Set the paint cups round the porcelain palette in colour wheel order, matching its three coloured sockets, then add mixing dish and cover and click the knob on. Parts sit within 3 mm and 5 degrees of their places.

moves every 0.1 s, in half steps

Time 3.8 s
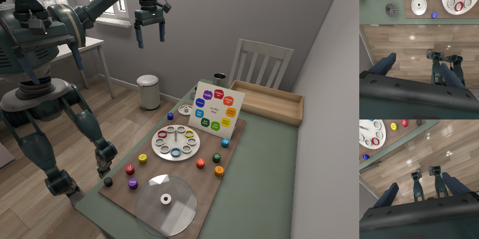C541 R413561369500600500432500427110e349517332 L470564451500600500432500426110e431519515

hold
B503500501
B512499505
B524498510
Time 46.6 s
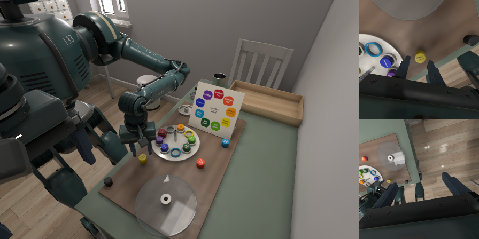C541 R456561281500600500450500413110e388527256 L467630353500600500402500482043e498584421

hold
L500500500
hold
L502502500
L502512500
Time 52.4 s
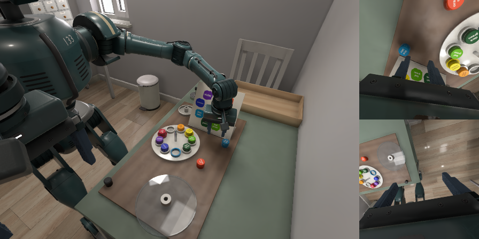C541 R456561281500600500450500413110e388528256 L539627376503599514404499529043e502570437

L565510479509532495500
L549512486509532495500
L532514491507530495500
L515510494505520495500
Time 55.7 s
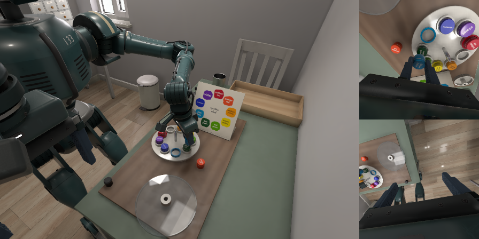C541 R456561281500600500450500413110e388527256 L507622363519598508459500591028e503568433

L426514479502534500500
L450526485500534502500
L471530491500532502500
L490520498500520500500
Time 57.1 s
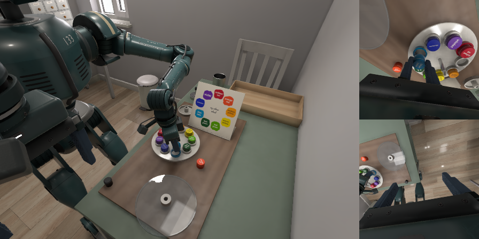C541 R456561281500600500450500413110e388527256 L498628360521598504482500598028e502571431

L496512499
L492522499
L494526499
L498522500
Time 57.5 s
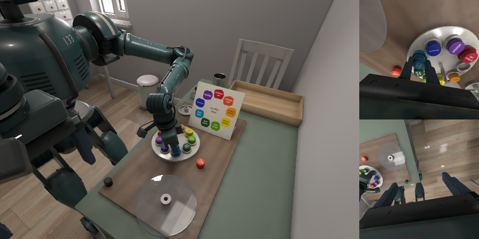C541 R456561281500600500450500413110e388527256 L497632360521598504482500598028e502573431

L500518500
L500516500
hold
L500504500500500500509
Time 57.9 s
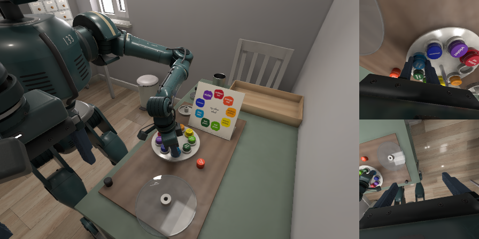C541 R456561281500600500450500413110e388527256 L497634360521598504482500598029e502574431

L500502500
L500500502
L500490502
L502478500500500502506
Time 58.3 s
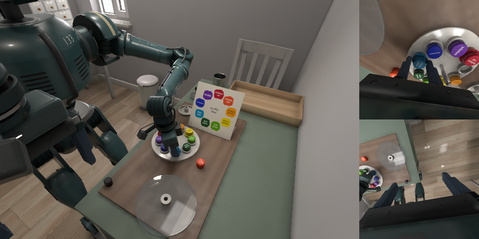C541 R456561281500600500450500413110e388527256 L497633360521598504482500598042e502574431

L518470491499500506500
L536472482498500512500
L556480469498500514500
L572488462498500514500
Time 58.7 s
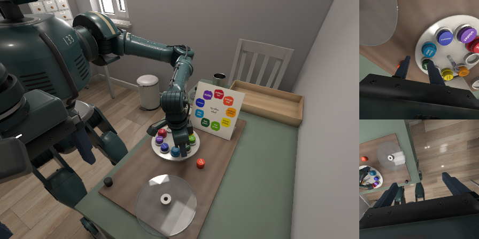C541 R456561281500600500450500413110e388527256 L506628355513599503482500598043e503571430

L576496460498500514500
L571504463498500514500
L554514471496500513500
L534520481496500511500
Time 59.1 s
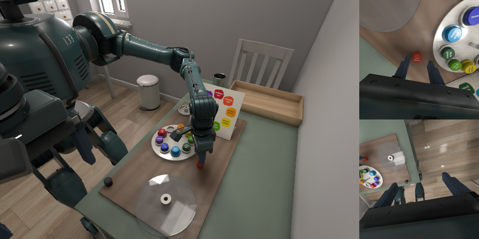C541 R456561281500600500450500413110e388527256 L519629349502600500482500598043e502571422

L515514493
L505504497500500502500
L500500500
hold
L500502500
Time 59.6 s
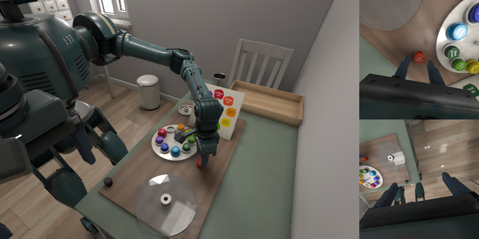C541 R456561281500600500450500413110e388527256 L520630348500600500482500598043e502572421

L498512500
L498524502e500502500
L498530502
L500528500
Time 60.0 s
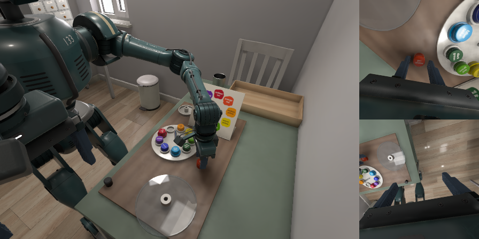C541 R456561281500600500450500413110e388528256 L520634348500600500482500598043e502572420

L500520500
L500512500
hold
hold
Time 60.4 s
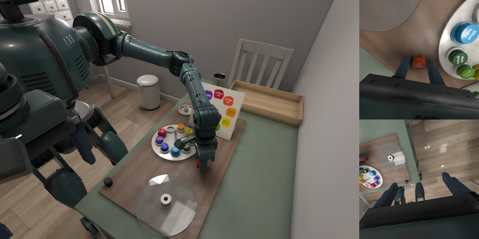C541 R456561281500600500450500413110e388528256 L520637348500600500482500598043e502574420

L500500500500500500482
hold
hold
hold
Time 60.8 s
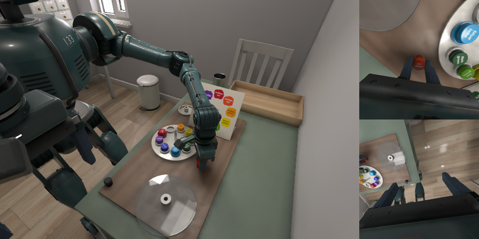C541 R456561281500600500450500413110e388528256 L520637348500600500482500598029e502574420

L500498500
L500488500
L498476502
L492462513
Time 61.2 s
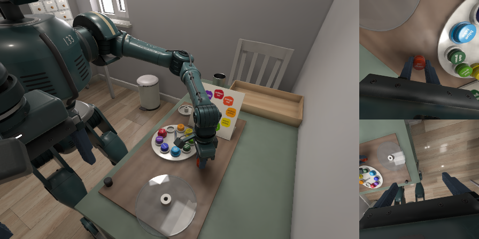C541 R456561281500600500450500413110e388528256 L520635348500600500482500598029e502573421

L483452530
L469444550
L458442566
L451448575
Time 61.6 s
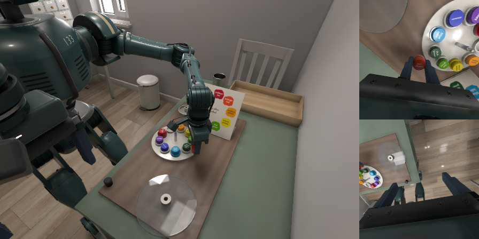C541 R456561281500600500450500413110e388528256 L514624357501600500482500598029e503569432

L448454580
L445462584
L445470586
L442486588e475482587
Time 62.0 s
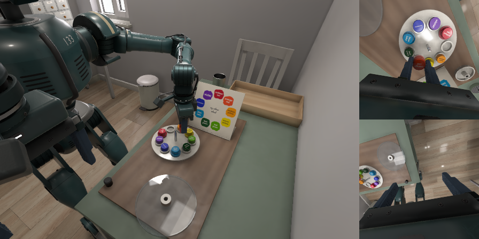C541 R456561281500600500450500413110e388528256 L503616375501600500482500598029e500565450

L445504586
L453532575
L462556558
L478560533
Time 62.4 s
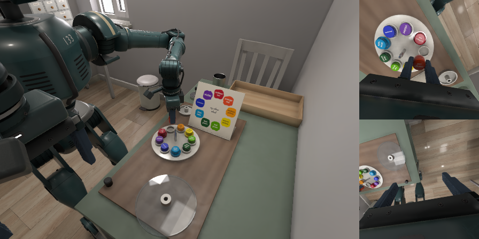C541 R456561281500600500450500413110e388527256 L493621390501600500482500598029e494565465

L489550514
L497530504
hold
hold
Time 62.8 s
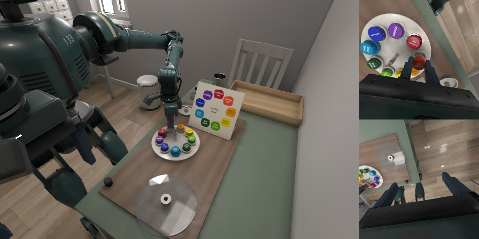C541 R456561281500600500450500413110e388527256 L491628392500600500482500598029e492567467

hold
L498510502
L497520504
L499524504
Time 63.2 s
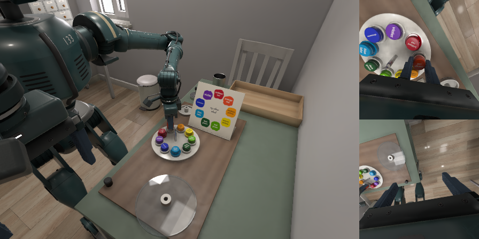C541 R456561281500600500450500413110e388527256 L491631393500600500482500598029e492568467

L500520500
L500516498
L500514500
L500510500
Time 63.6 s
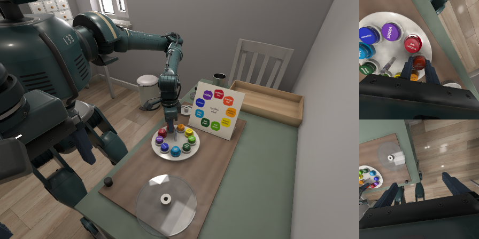C541 R456561281500600500450500413110e388527256 L491634393500600500482500598029e492569466

L500504500500500500510
hold
L500496500
L500486500
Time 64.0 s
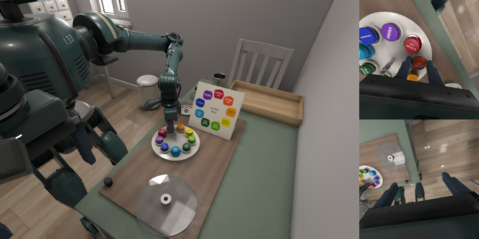C541 R456561281500600500450500413110e388527256 L491634392500600500482500598039e492569466

L501478504500500498496
L512472522501500492500
L523472543503500484500
L535478569503500480500
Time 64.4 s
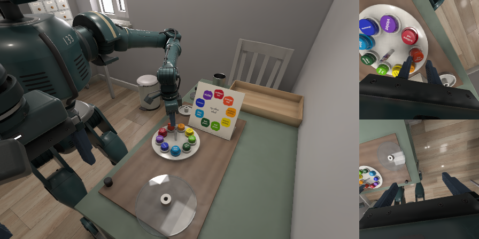C541 R456561281500600500450500413110e388527256 L494628398508600501483500598035e490566471

L542486586503500480500
L547490595503500480500
L547494593504500478500
L546500589504500478500
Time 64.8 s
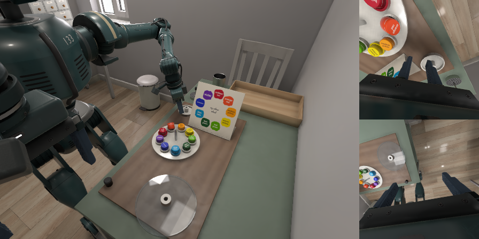C541 R456561281500600500450500413110e388527256 L504626418523597504482500598035e477558486

L542504584506500479500
L534510565505500481500
L523514543503500480500
L513510520
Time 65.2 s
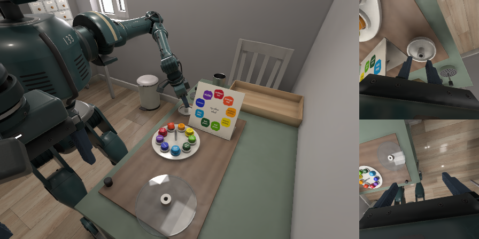C541 R456561281500600500450500413110e388527256 L510629430536593507482500598035e468553493

L503504507501500496500
hold
L500500500
L500502500
L500514500
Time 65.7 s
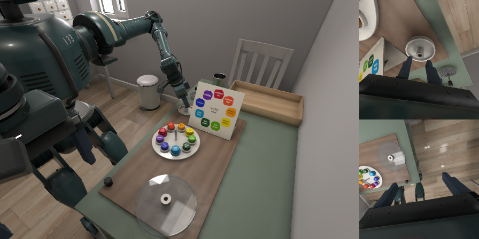C541 R456561281500600500450500413110e388527256 L510629431537593507482500598035e467552493

L500526500
L500534500
L500536500
L500526498
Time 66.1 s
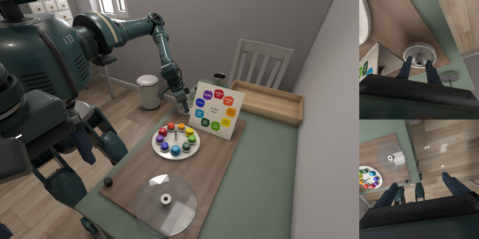C541 R456561281500600500450500413110e388527256 L511636431537593507482500598035e469554492

L500514500
hold
hold
hold
L500500500500500500483
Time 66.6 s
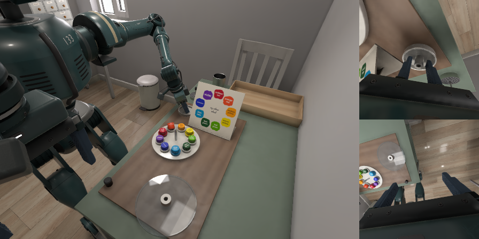C541 R456561281500600500450500413110e388527256 L510637431537593507482500598035e470555492

hold
hold
hold
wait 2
L500494500500500500496
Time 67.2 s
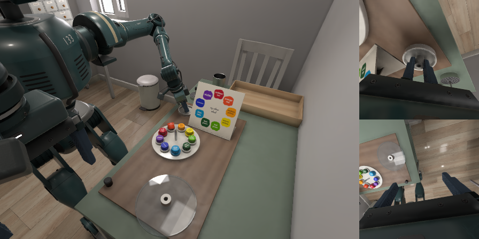C541 R456561281500600500450500413110e388527256 L510637431537593507482500598021e470555492

L500482500
L500464500
L497444504
L493424507
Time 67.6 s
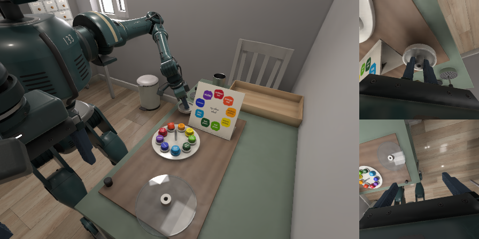C541 R456561281500600500450500413110e388527256 L510630431537593507482500598021e467552493

L492406509
L491394505e464486520
L492392501
L492394488
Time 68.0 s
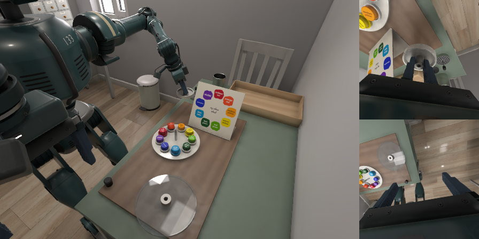C541 R456561281500600500450500413110e388527256 L508609432537593506482500598021e460549497

L492396476
L492412452
L494438428
L495472408
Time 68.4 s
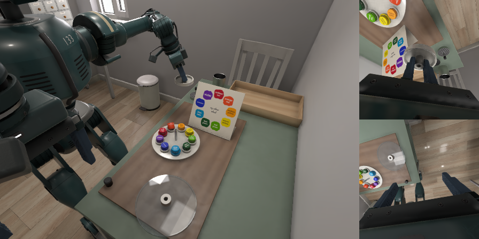C541 R456561281500600500450500413110e388527256 L506590422537593506483500598021e470551491

L495508398500500498500
L493534397500500498500
L492550403e577530406
L489560409
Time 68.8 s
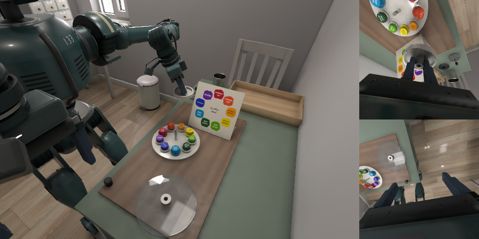C541 R456561281500600500450500413110e388528256 L505596402537593507482499598021e491558471

L489564413
L482566418
L479568423
L475560435
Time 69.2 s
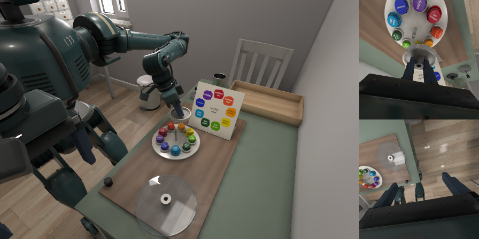C541 R456561281500600500450500413110e388528256 L502610384537593507482499598021e499566452

L475546455
L480530474
hold
hold
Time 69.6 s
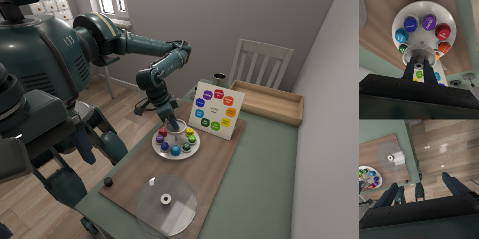C541 R456561281500600500450500413110e388528256 L498617377537593507482500598021e501571444

L500498500
hold
L500502502
L501506504
L501510506
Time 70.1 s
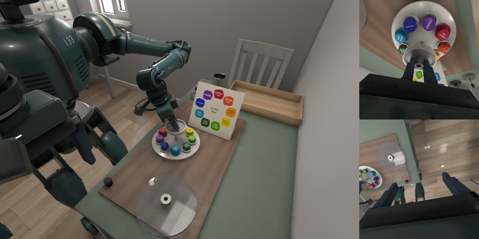C541 R456561281500600500450500413110e388528256 L498617378537593507482500598021e501571445

L499510504
L500512502
L500512500
L500510500
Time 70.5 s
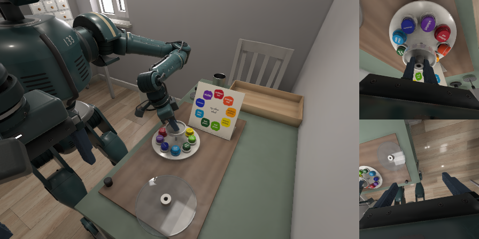C541 R456561281500600500450500413110e388528256 L498620378537593507482500598021e500572446

L500510500
L500512500
L500512500
L500510500
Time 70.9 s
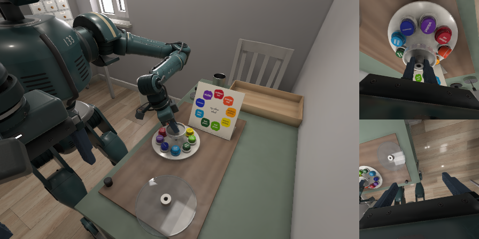C541 R456561281500600500450500413110e388528256 L498622378537593507482500598021e500573446

L500506500
hold
hold
hold
L500512500
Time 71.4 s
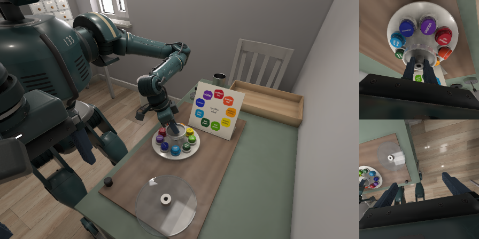C541 R456561281500600500450500413110e388528256 L498623378537593507482500598021e500574446

L500524500
L500532500
L498534498
L498532498
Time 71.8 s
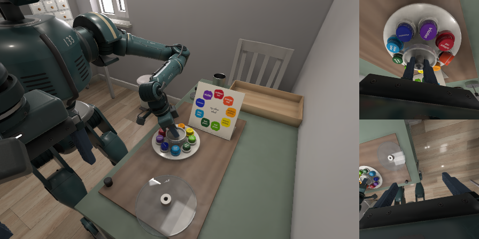C541 R456561281500600500450500413110e388528256 L498629378537593507482500598021e499576446

L500528500
L500520500
L500514500
L500508500
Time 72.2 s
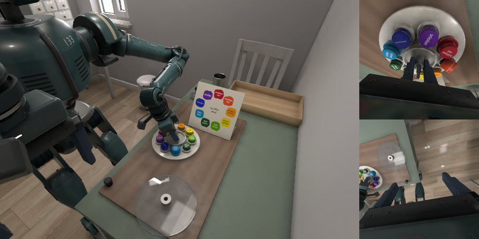C541 R456561281500600500450500413110e388528256 L498634378537593507482500598021e498578446

L500504500500500500511
L500500500
L500496500
L500482500
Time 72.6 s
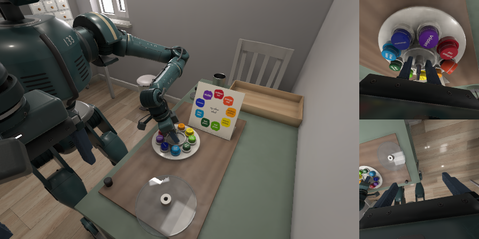C541 R456561281500600500450500413110e388528256 L498634378537593507482500598032e498578446

L500468498500500502513
L497450495499500506500
L494438485498500512500
L492448454497500516500
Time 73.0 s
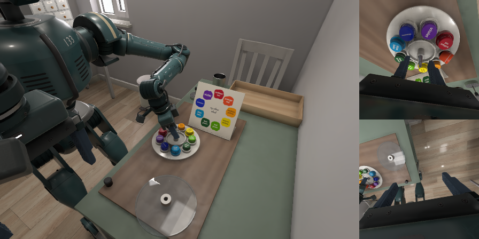C541 R456561281500600500450500413110e388528256 L497624377533594506482500598045e499574445

L489472419497500516500
L487502398497500516500
L486524394497500516500
L486534392498500514500
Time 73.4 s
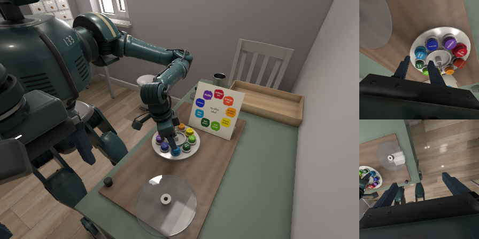C541 R456561281500600500450500413110e388528256 L495623357522598504482500598045e501576427

L488534390498500514500
L488530390495500515500
L488524390495500515500
L490514391496500513500
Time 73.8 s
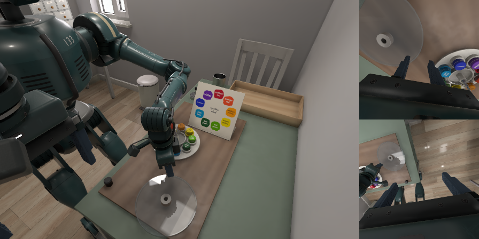C541 R456561281500600500450500413110e388528256 L492629334510599503482499598045e497580407

L492504395496500513500
L494500414496500511500
L496502438496500510500
L499502467497500506500
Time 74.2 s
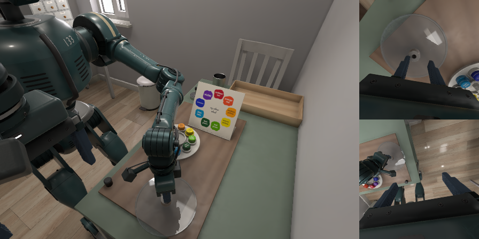C541 R456561281500600500450500413110e388528256 L491630316501600501482500598045e491579391

hold
hold
hold
L500488514499486506497e509494516
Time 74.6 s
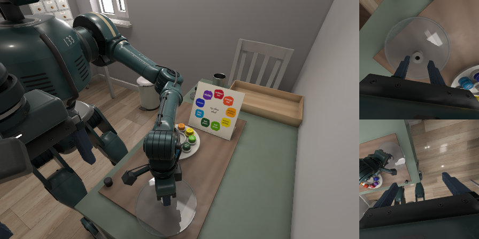C541 R456561281500600500450500413110e388528256 L491630315500600500482500598045e491579390

L497478530498472512500
L498472548496466513500
L496476560495466515500
L497476566493466515500
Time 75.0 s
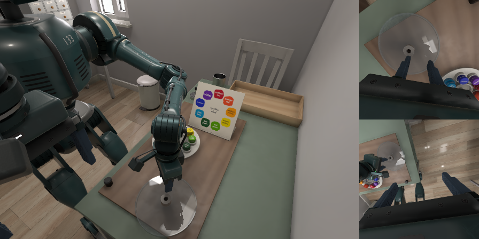C541 R456561281500600500450500413110e388527256 L490625324492600496461500592042e495580400

L496478570493466515500
L496480572494466513500
L496482570494466513500
L496484570492466513500
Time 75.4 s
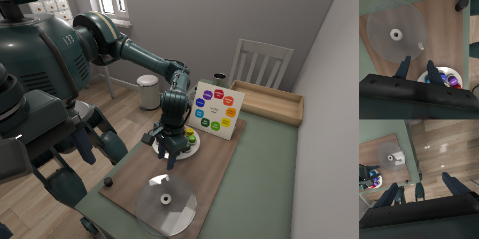C541 R456561281500600500450500413110e388527256 L489620339484598487439500579042e498583419

L498486571490466512500
L498486571490466512500
L498488571490466510500
L500490569488466510500
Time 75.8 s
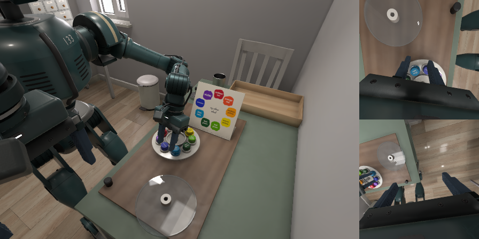C541 R456561281500600500450500413110e388527256 L489617354481595475421500562042e496585440

L500492569488466510500
L500494571488466508500
L500496571487466506500
L500500571487466506500
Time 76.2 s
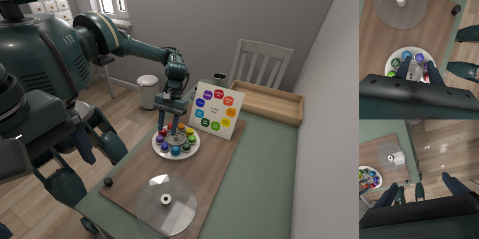C541 R456561281500600500450500413110e388527256 L489616369484591462408501540042e489583462

L502502571486466508500
L502506571485466506500
L502510571485466504500
L502516569485466504500
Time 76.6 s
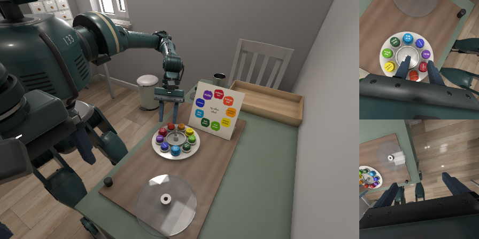C541 R456561281500600500450500413110e388527256 L489617384492586449401500516042e476568485

L505520566486466502500
L504528558486466500500
L506534546484466499500
L507534528484466499500
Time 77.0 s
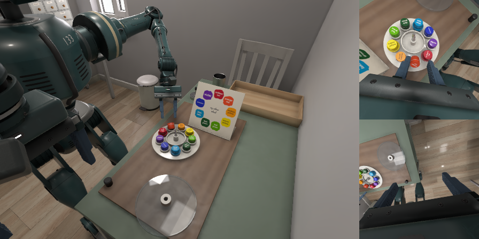C541 R456561281500600500450500413110e388527256 L490623396506580440400500491042e467546493

L506528511486468498500
L502516500490480498500
hold
hold
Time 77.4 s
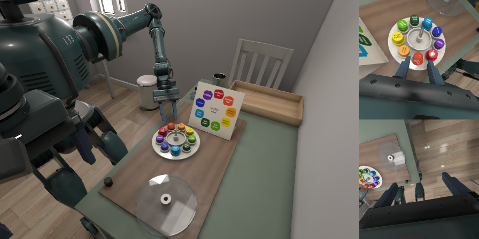C541 R456561281500600500450500413110e388527256 L491627398516575436403500476042e466545494

hold
L506514489494502499497
L512526480490502498497
L509530485492502499500
